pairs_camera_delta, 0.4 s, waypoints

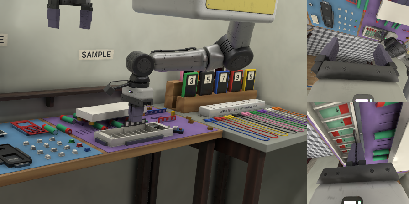R -57 50 1358, -9 97 22, -67 -22 71, 2. L -230 -216 1183, -9 97 22, 68 -10 73, 94. Base. Camera 405, 9 -97 -22

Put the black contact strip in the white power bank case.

R: position x=+1 y=+4 z=+1 grip=-2 | L: position x=+0 y=+0 z=+0 | base forward=+0 left=+0 turn_left=+0.0
